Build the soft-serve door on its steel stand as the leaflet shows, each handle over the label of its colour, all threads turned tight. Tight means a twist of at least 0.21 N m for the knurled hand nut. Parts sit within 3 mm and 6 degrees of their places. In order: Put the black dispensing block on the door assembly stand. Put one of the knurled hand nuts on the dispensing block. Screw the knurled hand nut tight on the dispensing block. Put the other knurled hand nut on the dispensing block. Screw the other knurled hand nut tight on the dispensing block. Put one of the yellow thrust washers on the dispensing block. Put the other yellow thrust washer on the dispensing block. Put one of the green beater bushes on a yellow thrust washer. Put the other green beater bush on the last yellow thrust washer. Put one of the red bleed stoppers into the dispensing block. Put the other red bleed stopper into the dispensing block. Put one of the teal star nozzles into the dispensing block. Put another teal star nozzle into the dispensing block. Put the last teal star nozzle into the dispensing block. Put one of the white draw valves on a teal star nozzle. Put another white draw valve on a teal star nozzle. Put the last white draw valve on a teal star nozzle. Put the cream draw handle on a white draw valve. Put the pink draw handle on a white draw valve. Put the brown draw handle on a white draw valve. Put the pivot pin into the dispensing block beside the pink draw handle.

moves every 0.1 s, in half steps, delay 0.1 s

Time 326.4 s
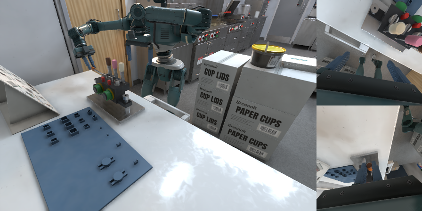C535 R402593481541583462568500574016e380551577 L479569445501600500411501546110e552523460

R505500497
R502500498
hold
hold
R510500489
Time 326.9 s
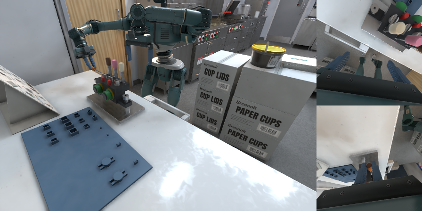C535 R403593480542582462568500574016e380551576 L479569445501600500411501546110e552523460

R521500481
R526500476
R526500476
R526500476
R524500475
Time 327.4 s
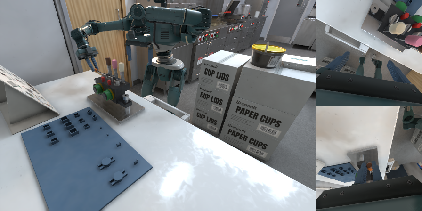C535 R409593475541583462568500574016e381551571 L479569445501600500411501546110e552523460

R526498476
R526498476
R526500476
R526500476e508496473
R526498476e508494473
